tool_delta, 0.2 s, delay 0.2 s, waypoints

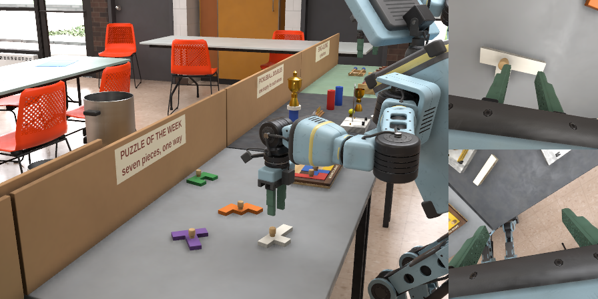R 569 293 2156, 0 100 0, 69 0 73, 110. L 134 583 1310, 1 100 0, 59 -1 81, 38. Base. Camera 661, 0 31 95, 100 1 0

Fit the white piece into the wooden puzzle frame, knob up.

R500500499500500500500 L488467506501500499500 B500500500
